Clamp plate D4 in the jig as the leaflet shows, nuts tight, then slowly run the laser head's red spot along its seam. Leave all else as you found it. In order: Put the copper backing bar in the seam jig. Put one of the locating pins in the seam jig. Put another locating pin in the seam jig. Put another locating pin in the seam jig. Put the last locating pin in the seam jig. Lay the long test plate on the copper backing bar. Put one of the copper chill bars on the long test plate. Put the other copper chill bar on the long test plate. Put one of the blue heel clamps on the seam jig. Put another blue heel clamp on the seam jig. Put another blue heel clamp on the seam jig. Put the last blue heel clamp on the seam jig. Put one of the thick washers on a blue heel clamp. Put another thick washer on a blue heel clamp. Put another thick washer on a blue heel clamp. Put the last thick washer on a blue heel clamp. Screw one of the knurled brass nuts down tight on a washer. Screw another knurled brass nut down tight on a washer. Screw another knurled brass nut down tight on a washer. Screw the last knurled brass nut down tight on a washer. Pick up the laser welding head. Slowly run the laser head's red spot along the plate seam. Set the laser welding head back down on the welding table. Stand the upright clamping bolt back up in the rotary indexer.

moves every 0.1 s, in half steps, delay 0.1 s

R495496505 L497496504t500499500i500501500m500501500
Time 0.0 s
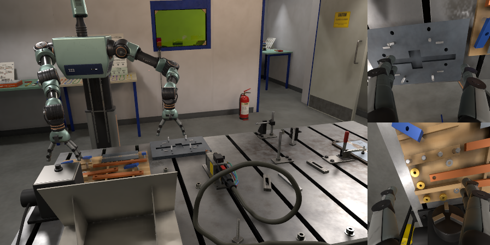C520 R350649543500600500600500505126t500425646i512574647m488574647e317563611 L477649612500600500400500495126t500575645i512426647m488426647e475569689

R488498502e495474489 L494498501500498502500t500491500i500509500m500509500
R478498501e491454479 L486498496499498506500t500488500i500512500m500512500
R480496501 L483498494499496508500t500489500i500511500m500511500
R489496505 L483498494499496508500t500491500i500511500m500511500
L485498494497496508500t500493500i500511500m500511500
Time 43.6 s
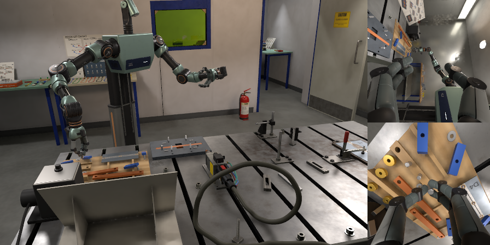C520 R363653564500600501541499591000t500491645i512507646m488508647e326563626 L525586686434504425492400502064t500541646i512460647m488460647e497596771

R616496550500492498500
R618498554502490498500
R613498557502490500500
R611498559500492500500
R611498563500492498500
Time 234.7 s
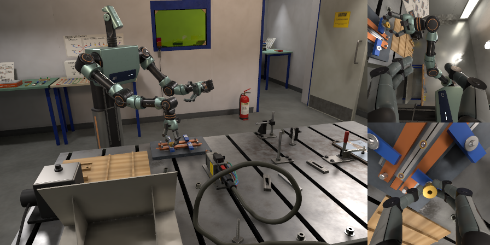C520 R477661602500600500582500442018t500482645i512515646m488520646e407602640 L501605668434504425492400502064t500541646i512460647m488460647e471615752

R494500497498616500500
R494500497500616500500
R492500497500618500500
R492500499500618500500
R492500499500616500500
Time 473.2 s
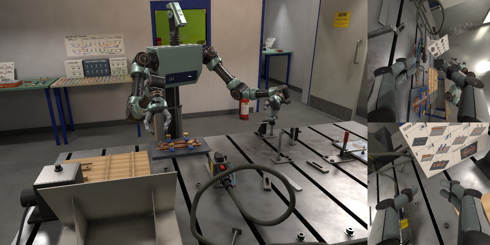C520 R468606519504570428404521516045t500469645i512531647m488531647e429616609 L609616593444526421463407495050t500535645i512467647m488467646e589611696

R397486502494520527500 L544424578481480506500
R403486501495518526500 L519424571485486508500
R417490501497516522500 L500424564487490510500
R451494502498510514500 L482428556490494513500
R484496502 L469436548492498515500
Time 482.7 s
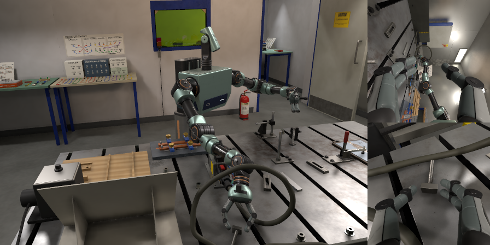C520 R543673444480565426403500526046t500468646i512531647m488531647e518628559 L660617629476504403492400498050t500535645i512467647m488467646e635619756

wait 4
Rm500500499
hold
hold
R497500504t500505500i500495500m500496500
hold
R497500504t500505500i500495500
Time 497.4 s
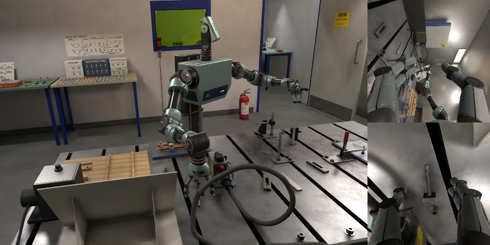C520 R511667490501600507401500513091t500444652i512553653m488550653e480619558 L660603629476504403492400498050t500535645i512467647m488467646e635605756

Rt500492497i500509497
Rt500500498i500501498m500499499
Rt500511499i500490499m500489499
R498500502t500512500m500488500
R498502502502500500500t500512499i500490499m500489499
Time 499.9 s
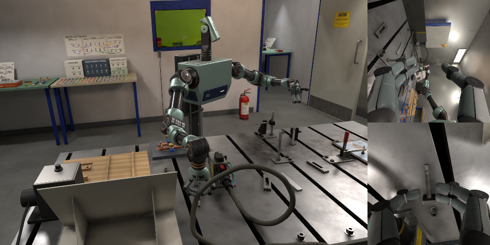C520 R511670490502599513401500512025t500477629i512519630m488519630e483619557 L660603629476504403492400498050t500535645i512467647m488467646e635605756

R497502504502498500500t500501500i500501500m500501500
R497500504t500501501i500501501
R500502502502500500500m500502501
R500502502
R500502502
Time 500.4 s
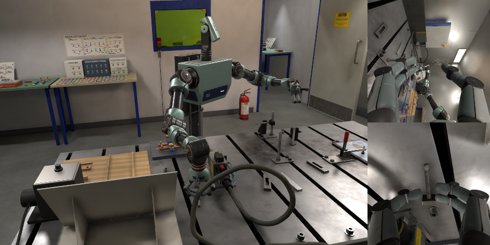C520 R511671491501599515401500511023t500479629i512519630m488519630e485619557 L660603629476504403492400498050t500535645i512467647m488467646e635605756

R498500502502500498500
R498500502
R500500502
R499502504
hold
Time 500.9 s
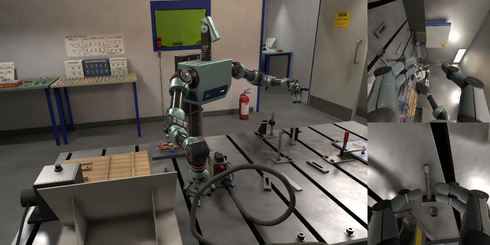C520 R512672491502599517401500512024t500479630i512520631m488520631e485618557 L660603629476504403492400498050t500535645i512467647m488467646e635605756

hold
hold
R500510502
R500522502
R499528504500498500500
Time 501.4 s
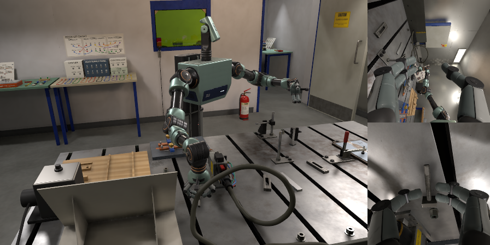C520 R512674491502599517401500512024t500479630i512520631m488520631e485619557 L660603629476504403492400498050t500535645i512467647m488467646e635605756

R500526502
R500516502
R500504502498500500500
Ri500501501
hold
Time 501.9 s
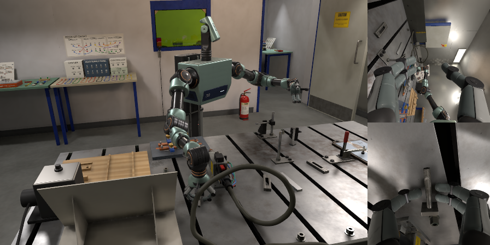C520 R512678491502599516401500511023t500479630i512519629m488520631e487620558 L660603630476504403492400498050t500535645i512467647m488467646e635605756

Rt500505500i500497502m500496500
Ri500496501m500495500
Rt500505500m500495500
Rt500503500i500496501m500495500
Rt500503500i500496501m500495500
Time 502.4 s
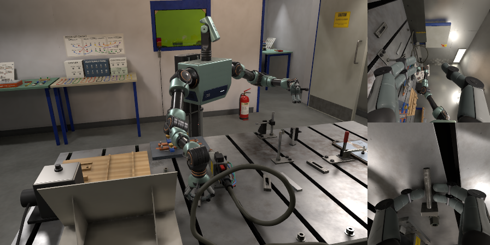C520 R512679491502599516401500511014t500484630i512515629m488515631e486620558 L660603630476504403492400498050t500535645i512467647m488467646e635605756

Rt500503500m500495500
Rt500503500i500497501m500495500
Rt500499500i500496502m500500499
Rt500500499i500500501m500499499
Rt500502498i500499500m500497498
R500502502t500505497i500499499m500496498
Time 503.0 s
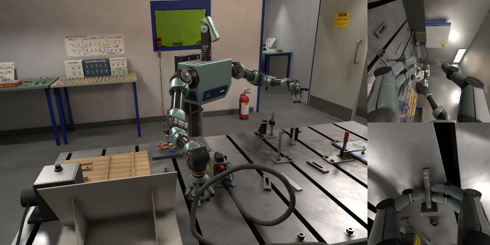C520 R512678491502599516401500511009t500485630i512511630m488512631e486620558 L660603630476504403492400498050t500535645i512467647m488467646e635605756

hold
Rt500505497i500498499m500496498
R500500502500500500500t500505498
hold
hold
R498496502t500504498i500497500
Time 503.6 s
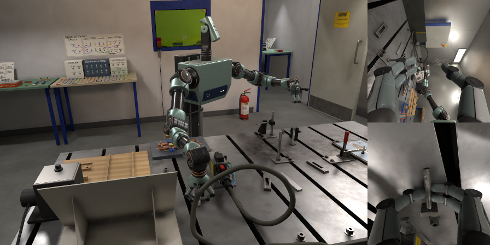C520 R512679491501599516401500511007t500487629i512511629m488511630e486620558 L660603629476504403492400498050t500535645i512467647m488467646e635605756

R498492502
R498486502498500500500
R500480502496500501500
R498478502494500501500
R498478502494500499500
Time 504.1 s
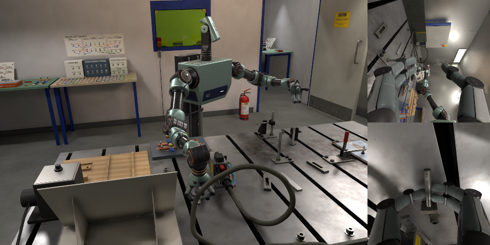C520 R512677491501599514401499511007t500487629i512511630m488511630e485620558 L660603629476504403492400498050t500535645i512467647m488467646e635605756

R498478502494500499500t500505498i500496498m500495499
R500480502494500501500
R500486502
hold
hold
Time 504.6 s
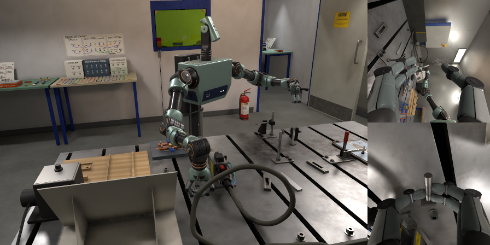C520 R512672491501600509401500511006t500487629i512511630m488510631e481621559 L660603629476504403492400498050t500535645i512467647m488467646e635605756

hold
R499496504492500501500
R499492506484500502500
R499490510477498503500
R501490510475498505500
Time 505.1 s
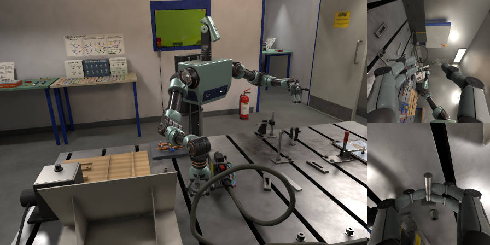C520 R512672491500600503401499511006t500487629i512511630m488510631e478622561 L660603629476504403492400498050t500535645i512467647m488467646e635605756

R501490510471498504500
R503490510469498504500
R500488512467498504500
R502490516465496503500
R500490516465496505500
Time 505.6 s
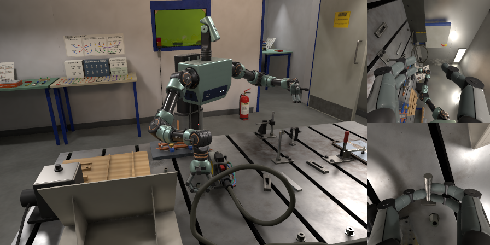C520 R512669493496597476400498509006t500487629i512511630m488510631e465625568 L660603629476504403492400498050t500535645i512467647m488467646e635605756

R502492516465498505500
R502494516463498505500
R502496516463496503500
R502496516463496503500
R500496516465498503500
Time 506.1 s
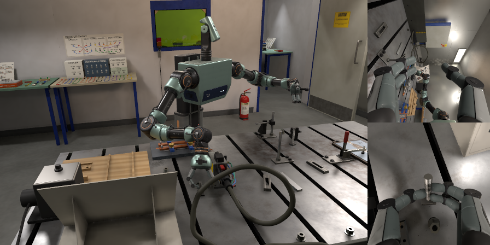C520 R513668496493585448400496507006t500487629i512511630m488510632e454626576 L660603629476504403492400498050t500535645i512467647m488467646e635605756

R500498516467498504500
R500498514467498504500
R500500512469498502500
R500500512473498503500t500504498i500495497m500495496
R500500512477498503500
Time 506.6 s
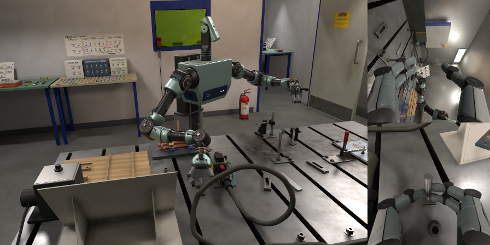C520 R513667499492563423400496506006t500487629i512511630m488510632e451633588 L660603629476504403492400498050t500535645i512467647m488467646e635605756

R499500510480498501500
hold
R497498504496500501500
hold
hold
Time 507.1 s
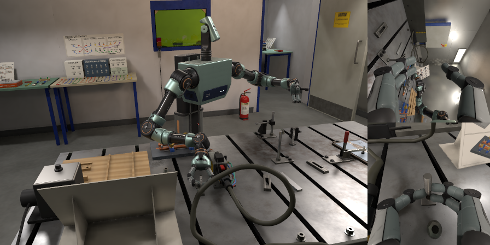C520 R513667501493551414400495506006t500487629i512511630m488510631e451637595 L660603630476504403492400498050t500535645i512467647m488467646e635605756

R500496500
R500492500
R498488500500498500500
R498486498500496500500
R499488494500494500500
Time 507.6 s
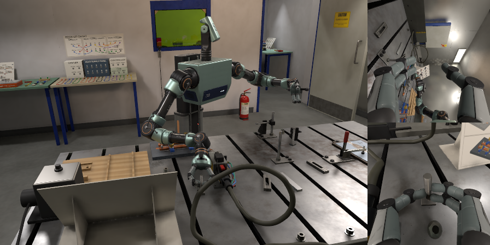C520 R513666501493551414400495505006t500487629i512511630m488510631e451637594 L660603630476504403492400498050t500535645i512467647m488467646e635605756

R501488492500492500500
R501492494
hold
hold
hold
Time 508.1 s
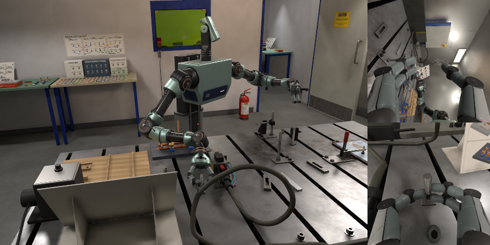C520 R514664499496551414400494501006t500487629i512511630m488510631e448633591 L660603629476504403492400498050t500535645i512467647m488467646e635605756

R507496481500494498500
R516496458500486498500
R521496444500482500500
R524496441500482500500
R526494443500484500500
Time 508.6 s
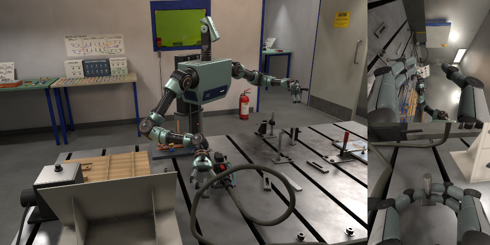C520 R517664491504551414400495493006t500487629i512511630m488510631e450632587 L660603630476504403492400498050t500535645i512467647m488467646e635605756

R525494445500484500500
R523496445500482500500
R524494443500482500500
R524494443500482500500
R526494443500482500500
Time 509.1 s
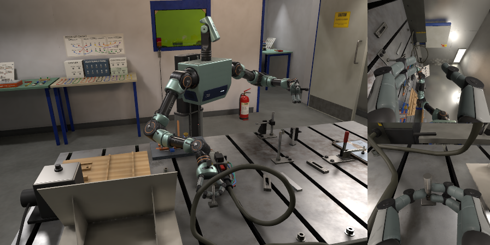C520 R525663474518552416403495476006t500487629i512511630m488510631e458633581 L660603629476504403492400498050t500535645i512467647m488467646e635605756

R523496445498482500500
R520496452498486498500
R512496473498492498500
R503494492500496500500
hold
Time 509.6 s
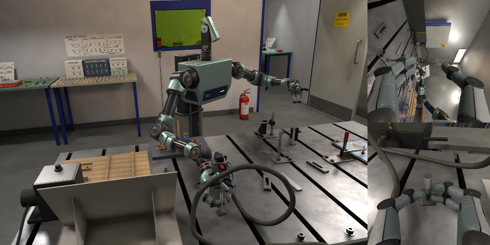C520 R531663462528551419407495465006t500487629i512511629m488510631e468633574 L660603629476504403492400498050t500535645i512467647m488467646e635605756

hold
R498498502
hold
L497500504
R500496502e500506498 L497506504e500512498
Re497512496 L497514504e500522498
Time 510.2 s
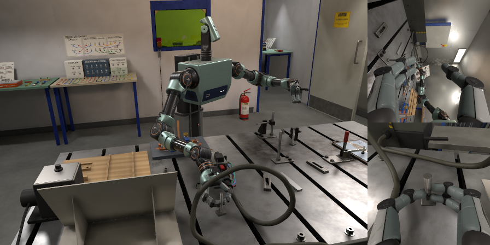C520 R531663462528551419407495464006t500487629i512511630m488510631e467633574 L660603629476504403492400498050t500535645i512467647m488467646e635605756

R498494502e493518493 L499522504e500530498
Re491520491 L499530504e500534498
Re491524491 L498534502e500540498
R500496502e491524489 L498534502e500540498
Re493524489 L497534504e500540500
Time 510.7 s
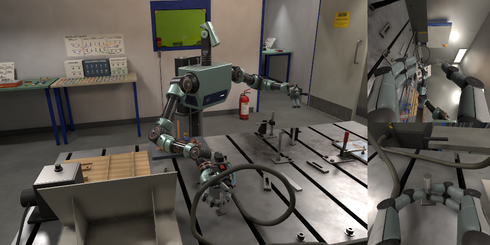C520 R531663462528551419407495464006t500487629i512511630m488510631e465637572 L660611629476504403492400498050t500535645i512467647m488467646e635612756

Re495520491 L497530504e500534500
Re495518493 L497526504e500530500
R498498502 L497520504e500524498
L499510504
hold
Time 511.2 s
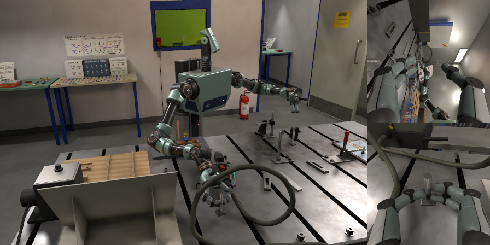C520 R531663462528551419407495464006t500487629i512511630m488510631e463642570 L660619629476504403492400498050t500535645i512467647m488467646e635620756

hold
hold
R507500481500498500500
R515502460500494498500
R521502450500492498500
R519502450500492500500
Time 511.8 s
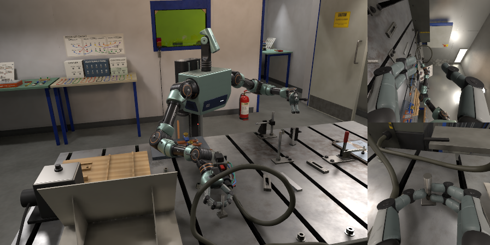C520 R533663458530551420407495462006t500487629i512511630m488510631e468643568 L660619630476504403492400498050t500535645i512467647m488467646e635621756

R519500450500492500500
R519500450500492498500
R519502448500492498500
R519502448500492498500
R516500454500494500500
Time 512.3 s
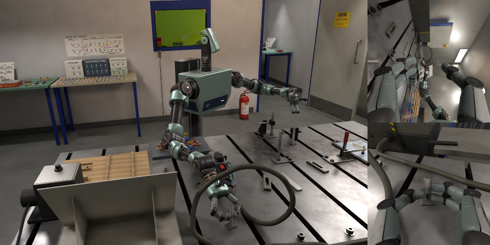C520 R538665444537552423411497455006t500487629i512511629m488510631e484640561 L660619629476504403492400498050t500535645i512467647m488467646e635621756

R513500461500496500500 L497498504
R509502477500496500500
R504504486
R501506492
R501504496
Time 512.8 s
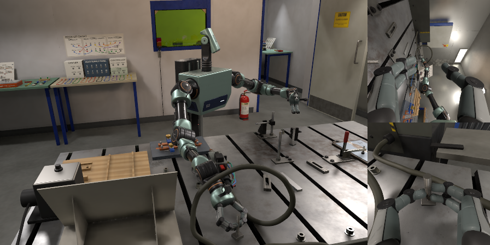C520 R542666434540552425413497451006t500487629i512511629m488510631e495632555 L660619629476504403492400498050t500535645i512467647m488467646e635620756

R500502500t500503499i500495496m500496498
R500498502
hold
hold
hold
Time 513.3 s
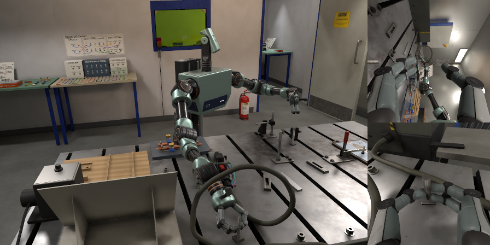C520 R542667434540552425413497451006t500487630i512510629m488510631e497631554 L660619629476504403492400498050t500535645i512467647m488467646e635620756

hold
R498496502
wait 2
Rt500502499i500498499m500498499
Rt500500499i500500501m500499500
Rt500498500i500502500m500502500
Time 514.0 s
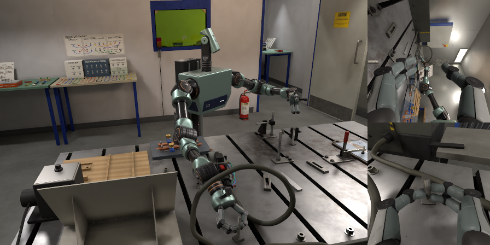C520 R542667433540552425413497451006t500486630i512510629m488510631e497630554 L660619629476504403492400498050t500535645i512467647m488467646e635621756

Rt500497500i500503500m500503500
Rt500496500i500504499m500505500
Rt500493500i500508500m500510500
Rt500491500i500512501m500512500
Ri500509502
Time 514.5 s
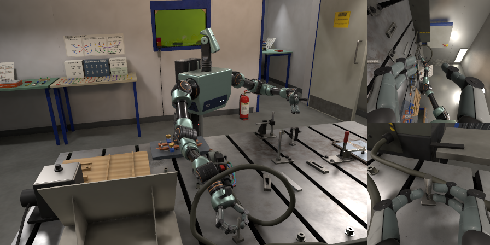C520 R542667433540552424413497451019t500480630i512516629m488516631e497630554 L660619629476504403492400498050t500535645i512467647m488467646e635621756

Rt500496499
Rt500498500
hold
hold
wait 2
R489496519
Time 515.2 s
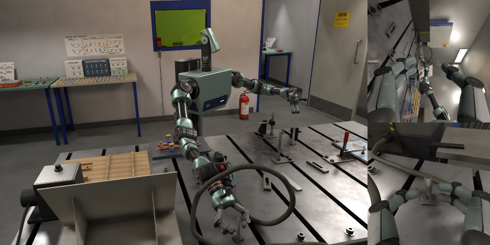C520 R542667433540552424413497451032t500474630i512523631m488524631e497630554 L660619629476504403492400498050t500535645i512467647m488467646e635621756

R481496536
R474498545
R474494545500502498500
R471492555500508498500
R467488568500514498500
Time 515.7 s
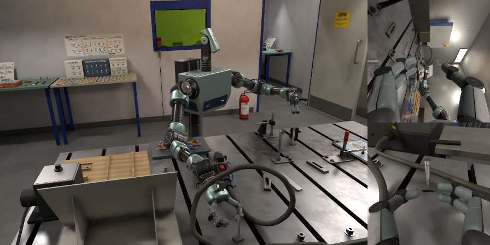C520 R537667443539552424412497453032t500474630i512523631m488524631e485639560 L660619629476504403492400498050t500535645i512467647m488467646e635621756

R463480580500516498500
R463470584500518498500
R469456581500518498500
R476444577500520498500
R481444566500518498500
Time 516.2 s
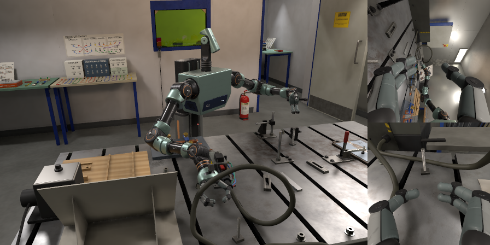C520 R528659464527551419405499467032t500474630i512523631m488524631e461640569 L660619630476504403492400498050t500535645i512467647m488467646e635621756

R485450551500514498500
R492470527
hold
R498498502
hold
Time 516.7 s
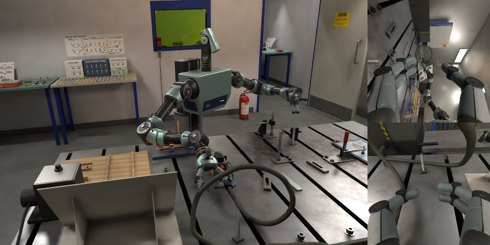C520 R526651472521551417403500475032t500474630i512523631m488524631e451631569 L660619630476504403492400498050t500535645i512467647m488467646e635621756

hold
R498496502
R498490500 L498492502
R498480500e502486498 L498480502e500484500
R498466502e502470500 L497464504e500468500
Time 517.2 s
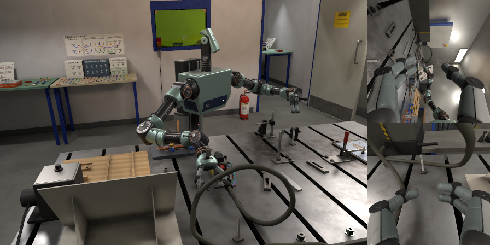C520 R526650472521551417403500475032t500474630i512523631m488524631e450630569 L660618629476504403492400498050t500535645i512467647m488467646e635621756

R498452502e502458500 L497452504e500454500
R497446504e502454498 L497446504e502450500
R500446502e502454498 L497446504e502450500
R500452502e502458498 L499452504e500454500
R498456502e502460500 L500456502e500460500
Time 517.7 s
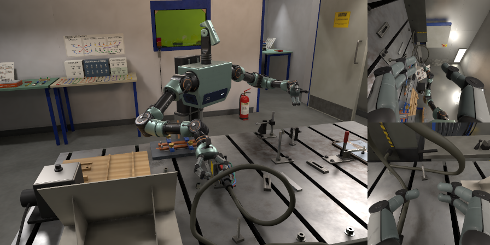C520 R526638472521551417403500475032t500474630i512523631m488524631e450619568 L660605630476504403492400498050t500535645i512467647m488467646e636608756

R498454502e502460500 L498456502e500460498
R498456502e502462500 L497456504e500462500
R498458502e502462500 L497458504e500462500
R498458502e502462500 L500458502e500462498
R498460502e504464501 L498460502e498464498
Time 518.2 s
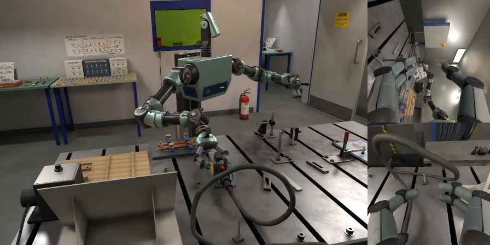C520 R526626472521551417403500475032t500474630i512523631m488524631e450607568 L660594629476504403492400498050t500535645i512467647m488467646e636597756

R498458502e504464501 L497458504e498462498
R498456502e504462501 L497458504e500460500
R498456502e502462500 L499458504e500462498
R498464502e504468503 L497464504e498470498
R498478502e505478505 L498476502e495482495
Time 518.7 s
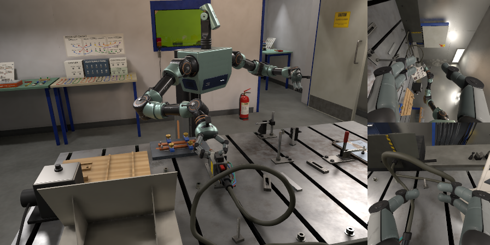C520 R526615472521551417403500475032t500474630i512523631m488524631e450596568 L660583629476504403492400498050t500535645i512467647m488467646e636586756

hold
R500496502
hold
hold
L497496504
